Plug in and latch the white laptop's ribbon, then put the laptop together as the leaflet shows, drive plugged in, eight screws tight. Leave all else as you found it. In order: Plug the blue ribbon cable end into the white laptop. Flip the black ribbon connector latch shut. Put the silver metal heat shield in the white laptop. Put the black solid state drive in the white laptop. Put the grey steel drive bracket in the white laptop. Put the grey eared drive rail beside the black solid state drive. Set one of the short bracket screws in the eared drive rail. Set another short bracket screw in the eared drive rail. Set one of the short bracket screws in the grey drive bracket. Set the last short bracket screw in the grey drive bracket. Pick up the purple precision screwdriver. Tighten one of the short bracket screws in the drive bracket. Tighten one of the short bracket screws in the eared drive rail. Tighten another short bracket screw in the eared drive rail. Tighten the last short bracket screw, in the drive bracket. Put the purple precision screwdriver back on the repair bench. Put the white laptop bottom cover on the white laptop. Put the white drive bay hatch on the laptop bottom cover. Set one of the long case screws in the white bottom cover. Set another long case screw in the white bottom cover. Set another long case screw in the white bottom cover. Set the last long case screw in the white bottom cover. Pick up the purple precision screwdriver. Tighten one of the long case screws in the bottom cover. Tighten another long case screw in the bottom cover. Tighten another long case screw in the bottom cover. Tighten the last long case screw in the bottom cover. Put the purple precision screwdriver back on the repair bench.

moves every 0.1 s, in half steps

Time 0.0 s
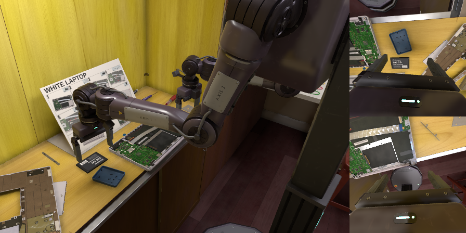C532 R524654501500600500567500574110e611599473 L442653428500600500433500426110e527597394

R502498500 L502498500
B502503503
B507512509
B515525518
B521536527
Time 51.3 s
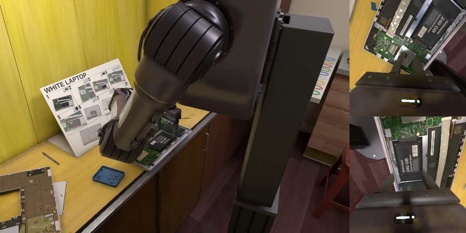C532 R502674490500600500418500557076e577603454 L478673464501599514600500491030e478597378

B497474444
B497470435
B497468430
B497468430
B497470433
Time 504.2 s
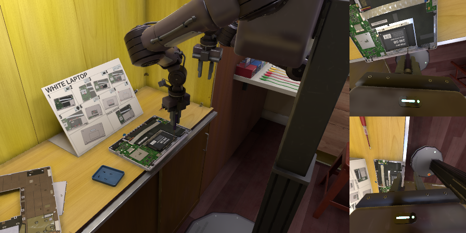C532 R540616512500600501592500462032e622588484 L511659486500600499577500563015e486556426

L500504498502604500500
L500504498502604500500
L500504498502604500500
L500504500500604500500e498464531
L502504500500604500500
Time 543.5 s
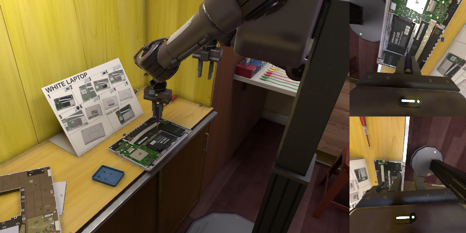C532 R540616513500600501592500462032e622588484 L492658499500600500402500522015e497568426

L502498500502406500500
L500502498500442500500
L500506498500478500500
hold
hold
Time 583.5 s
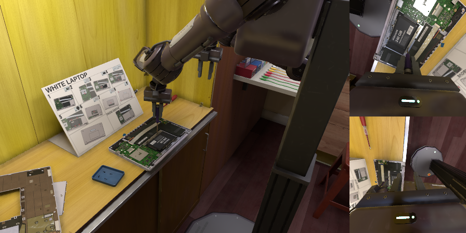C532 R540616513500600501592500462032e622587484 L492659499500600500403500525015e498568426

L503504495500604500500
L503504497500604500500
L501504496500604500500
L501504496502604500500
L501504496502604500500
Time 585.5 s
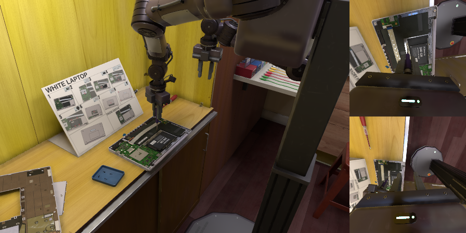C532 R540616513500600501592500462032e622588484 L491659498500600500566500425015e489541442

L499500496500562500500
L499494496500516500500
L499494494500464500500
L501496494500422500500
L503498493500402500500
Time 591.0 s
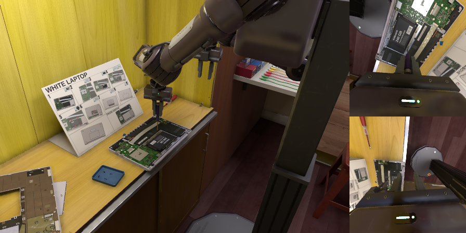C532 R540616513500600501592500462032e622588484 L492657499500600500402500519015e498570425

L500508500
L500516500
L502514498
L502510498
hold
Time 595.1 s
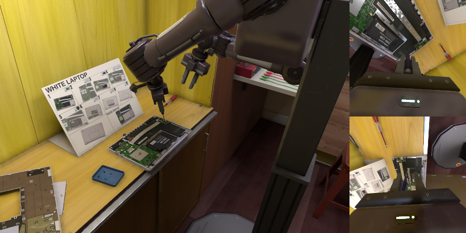C532 R521631519469595504576527441032e616587473 L496652504522594526484477596015e487563416

R459540511498518527500e496498489 L515494513541542491500
R469538507498512519500e494502501 L513494514543542493500
R479530507500506510500e493504506 L514492516546540494500
R488522503e493504508 L513492514546538496500
R496512499500500502500e495504507 L513492512549536498500
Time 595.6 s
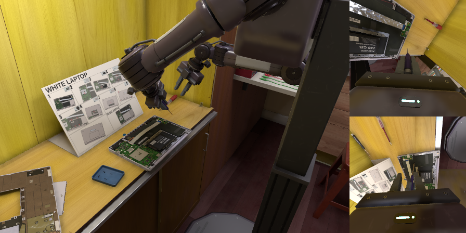C532 R514640521458591505568535435032e615587472 L500650508542576550516439578015e486565408

L513490512549532500500
L513490512552530503500
L513490512552528505500
L513490512552526505500
L513490514555522507500
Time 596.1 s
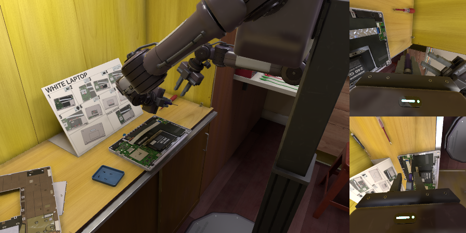C532 R514640521458591506568535435032e615587472 L502648511555551566533414538015e488567407

L513490514553518507500
L513490512549516508500
L512490510538512506500
L512492510528506504500
L513496514517502503500
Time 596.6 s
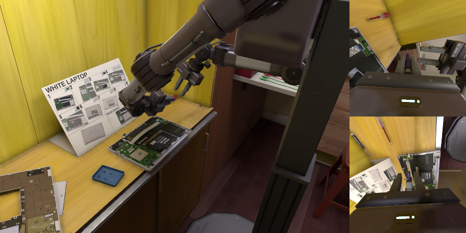C532 R514640521458591505568535435032e615587472 L505646515562525574541409496015e492570414

L515498515
L512498510
hold
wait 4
R502498498
hold
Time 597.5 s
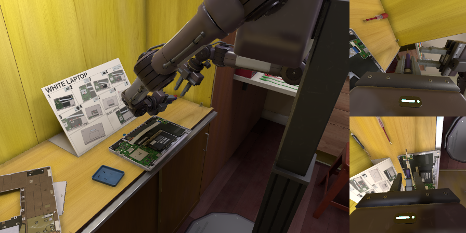C532 R514640521458591505568535435032e615587472 L507646517562524575541409495015e494570416

R502498498
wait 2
R496514501
R488530501
R486534501
R486530503
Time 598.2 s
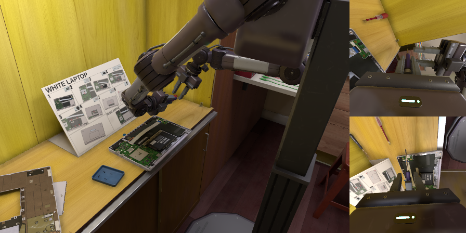C532 R512644521458591505568535435032e614588475 L507646517562524575541409495015e494570416

R490522500
R494514499500500500500
R498508498
hold
hold
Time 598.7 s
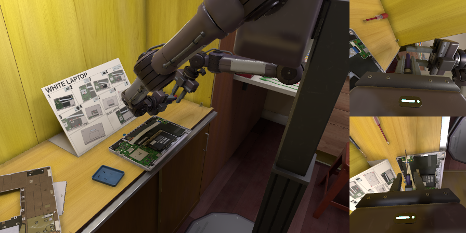C532 R510649521458591505568535435032e612589476 L507646517562524575541409495015e494570416

R502498500500500500491
hold
hold
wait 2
R502500498500500500491
hold
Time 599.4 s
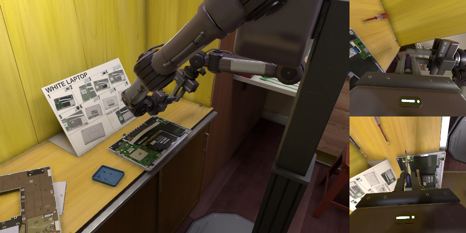C532 R510649521458591505568535435014e612589476 L507646517562524575541409495015e494570416

R502498500500500500494
R502498500
hold
hold
R502498500500500500495
hold
hold
L502498498500500500521
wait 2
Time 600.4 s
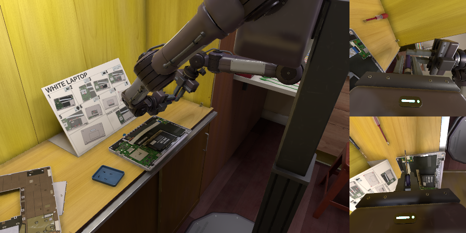C532 R510649522459591505568534435012e612589476 L507646517562524575541409495021e494570416

hold
hold
hold
L498496492
L490492484
L477488470
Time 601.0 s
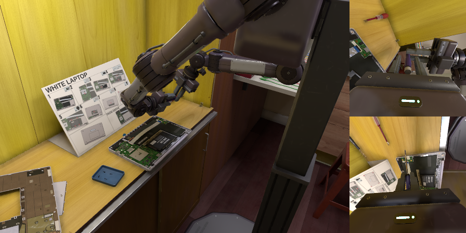C532 R510649522459591505568535435012e612589476 L506646516562524575541409495036e493570414

L468484456
L465484452
L466484456
L474486465
L482490475
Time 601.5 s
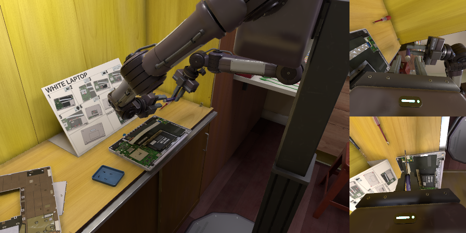C532 R510649521459591505568535435012e612589476 L497642505562524575541409495036e487567404

L493494487
hold
L502498498
hold
hold
L504500499
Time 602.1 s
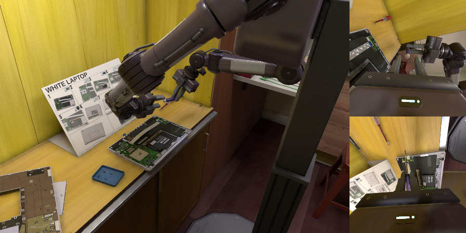C532 R510649521459591505568535435012e612589476 L495641503562524575541409495036e486567403

L505504495498500502500
L510514488497500507500
L516524478494500511500
L522532471491500514500e507508474
R502498498 L524536460490502519500e511512465
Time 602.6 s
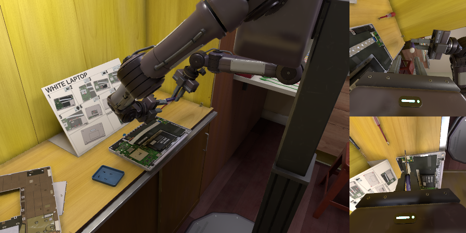C532 R510649522459591505568535435012e612589476 L497646500560530574547412498036e487567399

L528542449489504525500e511510455
L529544436486506530500e511506445
L531542424482510532500e511504438
L529540414481516537500e513502436
L525536405482522541500e514498434
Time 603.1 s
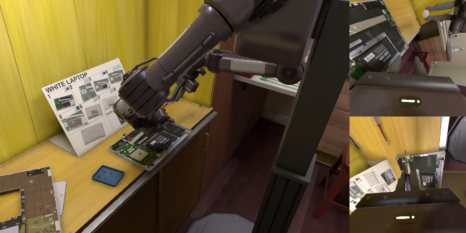C532 R510649521459591505568535435012e612589476 L505659480552558563571430505036e490569382

L520528393481528543500e516494431
L513520387479532545500e518488431
L506510382477536546500e518484433
L497500382477540546500e517480437
L490492386477542546500e516476441
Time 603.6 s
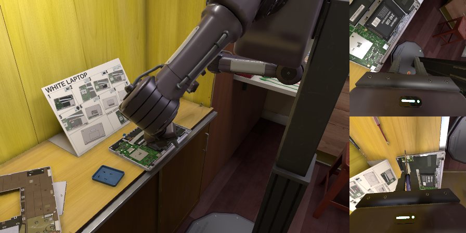C532 R510649521459591505568535435012e612589476 L508663453539584537592462491036e495565362

L483484393478542541500e513474448
L479476402480542539500e513474454
L476470415479540535500e510474461
L476470427482534530500e508476470
L480472443485528526500e507480476
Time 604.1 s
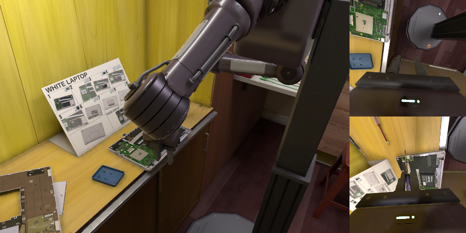C532 R510649521459591505568535435012e612589476 L502657426513599509591492459036e499558349

L485476456488524519500e504484483
L490482471490516512500e502492491
L495490487495508507500
hold
hold
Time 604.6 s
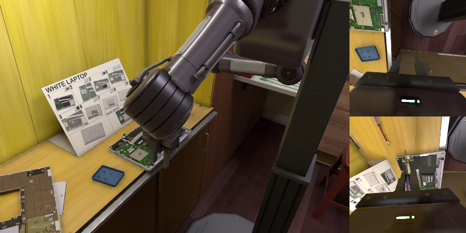C532 R509649521459591505568535435012e612589476 L498653417500600500584500445036e499555346

hold
hold
L502498502
L503498503
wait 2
R511508512
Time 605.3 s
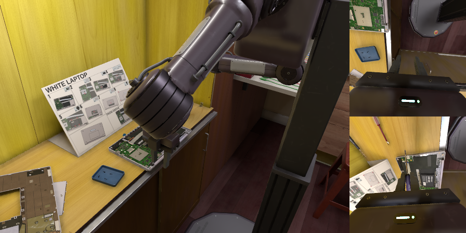C532 R510649521459591505568535435012e612589476 L498653417500600500584500445036e499555347

R521520524500500498500
R533536540498502490500
R544548554498502482500
R555556564497502476500e478508541
R562562571496502470500e477508556
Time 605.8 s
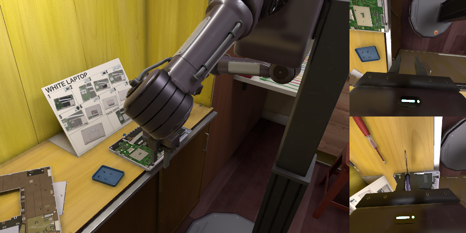C532 R519660533470595504571525434012e608590480 L498653417500600500584500445036e499555347

R564564570495502466500
R559564567495504466500
R548562553496504472500
R537558537498502480500
R523548520499500488500
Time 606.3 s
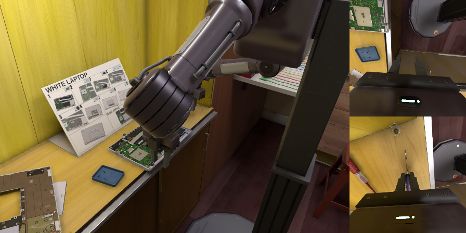C532 R533679549498600500573501431012e601591496 L498653417500600500584500445036e499555346

R510536508501500494500
R504526501
R502518500
R502510498
R500502500
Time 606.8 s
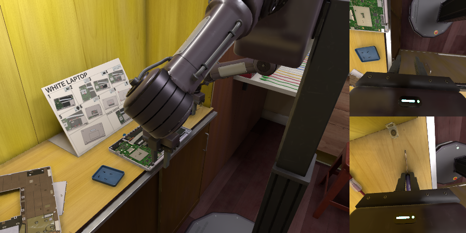C532 R534685550500600500573500432012e599591500 L498652417500600500584500445036e499555346

hold
hold
R502498500500500500511
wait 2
R502500500
R502498500
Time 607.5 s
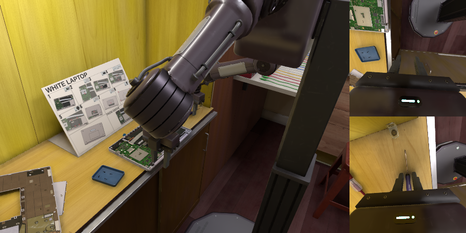C532 R534685550500600500573500432023e599591500 L498652417500600500584500445036e499555346

R502484500
R502470500
R502460500
R504456499
R502462500
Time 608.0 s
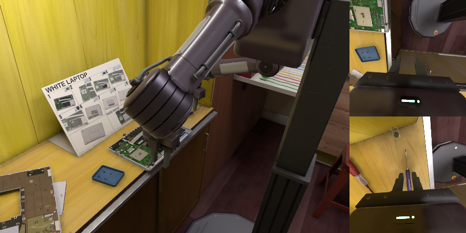C532 R534677550500600500573500432023e601591497 L498652417500600500584500445036e499555346

R502476500
R500488500
hold
hold
hold
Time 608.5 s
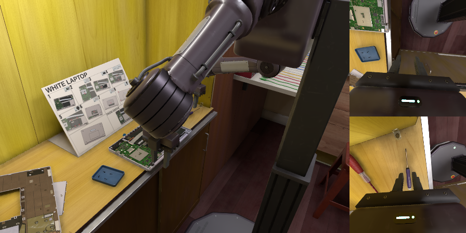C532 R534673550500600500573500432023e601591496 L498652417500600500584500445036e499555346

hold
hold
hold
R502500502
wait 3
R504482499500498500500
R511466496502490502500
R531460481505466503500
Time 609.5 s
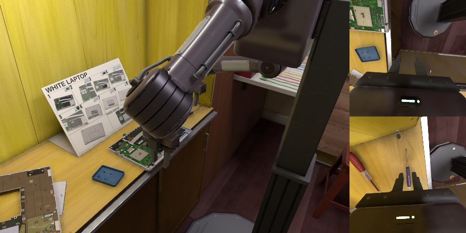C532 R534670550500600501575501434023e603591495 L498653417500600500584500445036e499555346

R554462466508440500500
R567470459512418499500e596486492
R572480456514406499500e611474511
R574486456514408497500e617460530
R571488458513416495500e610448546
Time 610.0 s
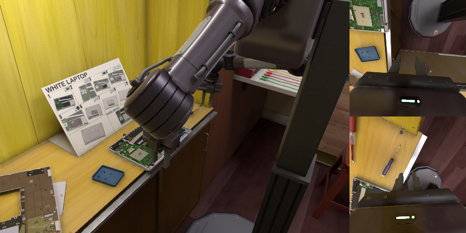C532 R551662539496599511600504502023e630585494 L498652417500600500584500445036e499555346

R560490463509438496500e588450547
R546492468505462497500e560458534
R534494476503482497500
R523496485500494500500
R510496492
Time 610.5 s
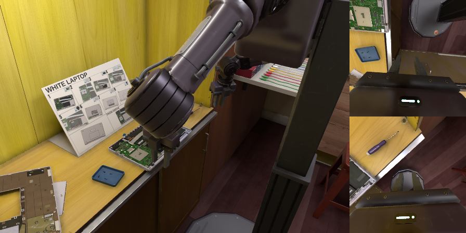C532 R563660531494599515593500536023e646574502 L498652417500600500584500445036e499555347

R503498497
hold
hold
B500501500
B506507500
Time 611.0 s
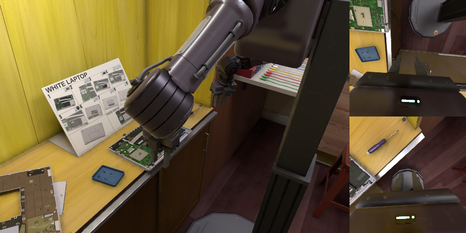C532 R563660531494599515593501536023e646574502 L498652417500600500584500445036e499555347

B515519500
B525530500
R491498494502500498500 B529536500
B529535501
B522528501
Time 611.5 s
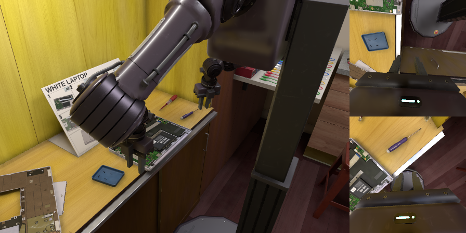C532 R541660523495599515593499536023e628574496 L476653409501600500584500446036e481555340

L511496504 B512515500
L519492504498500502500
L520492506
hold
hold
